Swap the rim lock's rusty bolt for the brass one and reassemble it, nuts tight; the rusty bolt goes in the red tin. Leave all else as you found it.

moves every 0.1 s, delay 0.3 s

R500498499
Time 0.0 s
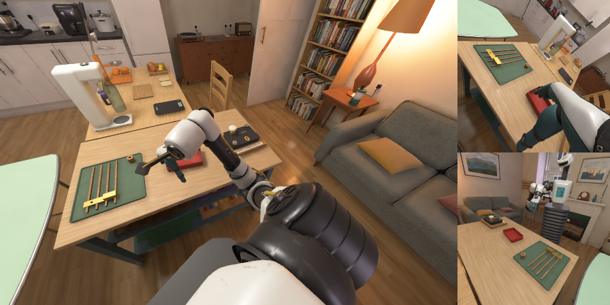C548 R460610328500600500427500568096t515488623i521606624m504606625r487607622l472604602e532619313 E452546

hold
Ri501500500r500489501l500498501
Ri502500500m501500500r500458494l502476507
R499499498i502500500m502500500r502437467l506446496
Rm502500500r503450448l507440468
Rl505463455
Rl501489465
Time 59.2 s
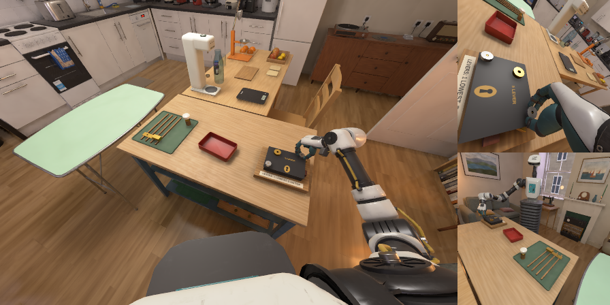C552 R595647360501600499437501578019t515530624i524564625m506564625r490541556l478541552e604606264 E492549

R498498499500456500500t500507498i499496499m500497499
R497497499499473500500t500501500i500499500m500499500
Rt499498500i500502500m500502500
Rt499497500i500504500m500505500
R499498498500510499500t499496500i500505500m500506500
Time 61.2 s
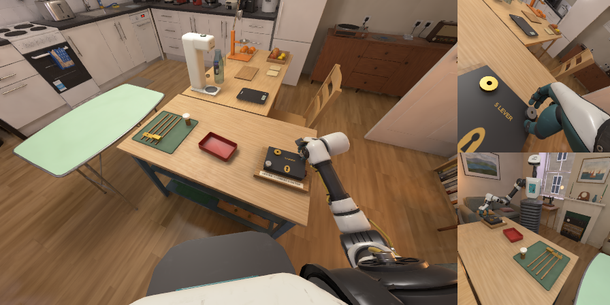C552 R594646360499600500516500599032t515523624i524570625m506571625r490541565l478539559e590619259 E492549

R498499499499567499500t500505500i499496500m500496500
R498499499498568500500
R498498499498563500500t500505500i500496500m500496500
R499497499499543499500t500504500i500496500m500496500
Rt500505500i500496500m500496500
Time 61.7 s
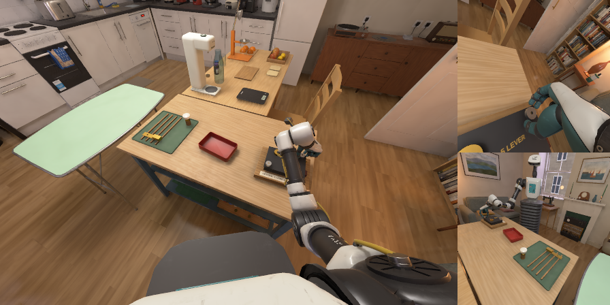C552 R595646360499600501597500524031t515524624i524569625m506570625r490541566l478539559e564622277 E492549

Rt500499500i500495500m500496500
R499498498t501503499i500499500m500499500
Rt501509498i499497499m500498499r500500498l501500499
Rt501515496i499495498m500496498r500500497l501500497
R499498499500496500500t501516496i499494498m500495498
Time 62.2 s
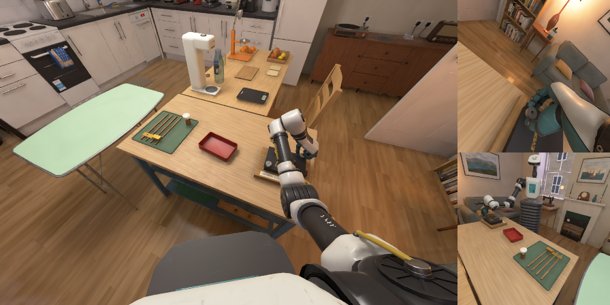C552 R595646360501600500594500466021t515528625i524564626m506565625r490541566l478539559e558614290 E492549

R499498499500476501500t501516496i499492498m500494498r500500497l501500497
R500498499500453501500t502515496r500500497
R500498498500438500500t502514496r500500497l500500498
R500498499500434500500r500500497l500500498
R500498499500434500500
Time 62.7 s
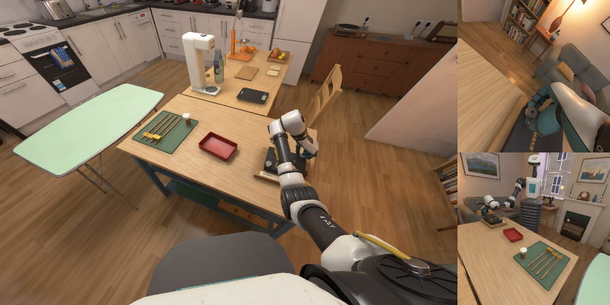C552 R595647360500600500595500470019t515530624i524564625m506564625r490540563l479539556e558616288 E492549

R499498500501434500500r500501497l500501498
R499498500501435500500
R499498500501437501500
R498498500500440501500t500515495r499501498l500501499
R498498499500443501500
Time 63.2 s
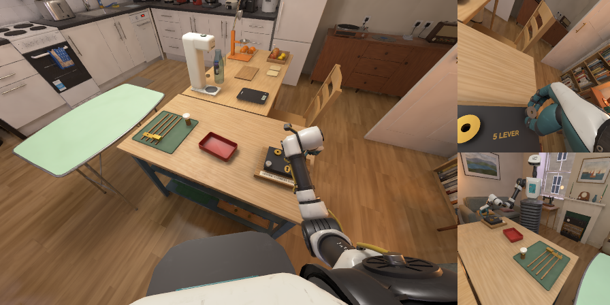C552 R595647360500600499569500572019t516530625i524564626m506563625r490541559l479539553e575624266 E492549

R498498500500445501500
R499498500500449502500
R499498500500451501500
R499498499500450501500
R498498499500449501500
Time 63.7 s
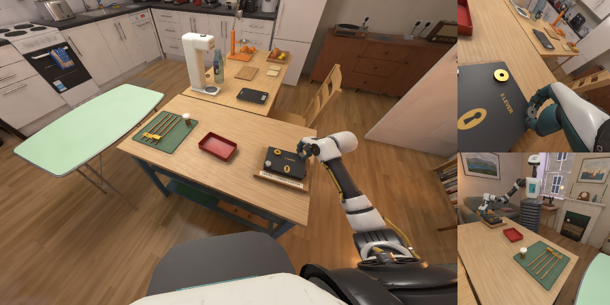C552 R594647360501600499478501598019t515530624i524564626m506563625r490542556l478541551e601611258 E492549

R498499500500449501500
R498499500500448500500
R498498499500447500500t501514496r500501499l500501500
R498498499500458500500t500507498i499496499m500498499r500501500
R497498498500477500500t499500500i500501500m500501500r500499500l500499500
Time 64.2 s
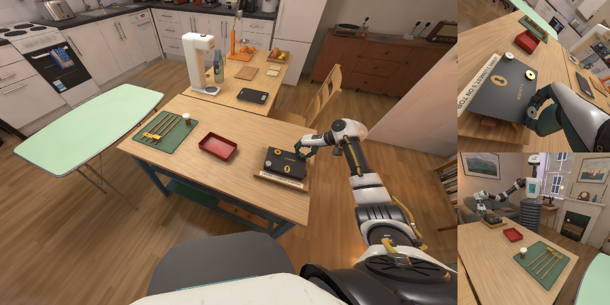C552 R595647360500600499413500550019t515530624i524564626m506563625r490542556l478541551e600604274 E492549

R498498498t499498500i500503500m500503500r500499500l500499500
Rt499497500i500505500m500505500
R500498499500512499500t500495499i500506500m500506500r500499502l501500501
R500499499500531499500r500499503l501499503
R500499498500547499500t500498500r500501505
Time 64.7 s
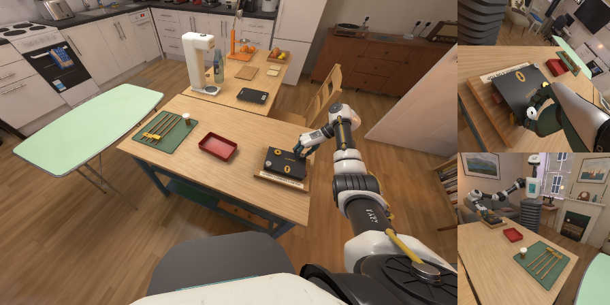C552 R594646360499600500400499498023t515527625i524565626m506564625r490541556l478541551e590598291 E492549

R499498497500552500500r500500506l501499506
R499497498500552501500
R498498499501551500500r500498503
R498498500501550500500r500500502l500500502
R498498499501550500500r500500502
